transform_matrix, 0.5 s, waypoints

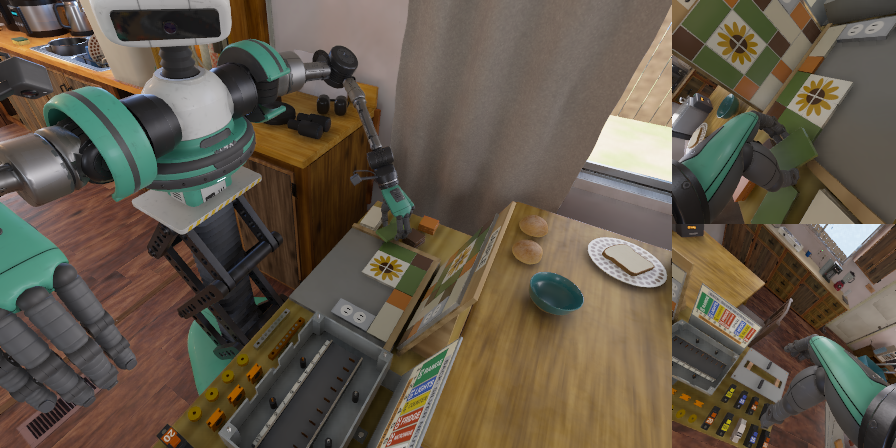R 408 -435 1291, 0 -1 -100, 100 0 0, 96, tips 15 -12 123, 21 106 124, 4 106 125, -13 107 122, -28 104 102. L 421 301 855, 0 2 -100, -92 40 1, 47, tips 15 -16 124, 23 -78 125, 7 -78 125, -10 -40 57, -21 -41 52. Base. Camera 680 -457 1556, -39 64 -66, 85 53 2
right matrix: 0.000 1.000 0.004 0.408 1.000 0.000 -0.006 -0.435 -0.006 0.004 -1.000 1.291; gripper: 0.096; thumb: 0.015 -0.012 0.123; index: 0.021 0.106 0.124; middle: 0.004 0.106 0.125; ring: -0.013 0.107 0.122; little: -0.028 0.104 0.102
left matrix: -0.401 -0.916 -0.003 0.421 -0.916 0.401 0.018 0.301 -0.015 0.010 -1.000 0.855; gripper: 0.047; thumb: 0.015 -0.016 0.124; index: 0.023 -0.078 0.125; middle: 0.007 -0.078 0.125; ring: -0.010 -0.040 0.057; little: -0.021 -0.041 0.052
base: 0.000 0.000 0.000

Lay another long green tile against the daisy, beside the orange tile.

right matrix: 0.000 1.000 0.004 0.408 1.000 0.000 -0.005 -0.435 -0.005 0.004 -1.000 1.291
left matrix: -0.880 -0.476 0.002 0.438 -0.476 0.880 0.012 0.178 -0.008 0.010 -1.000 0.854; gripper: 0.032; thumb: 0.016 -0.030 0.122; index: 0.023 -0.071 0.124; middle: 0.007 -0.071 0.124; ring: -0.010 -0.042 0.056
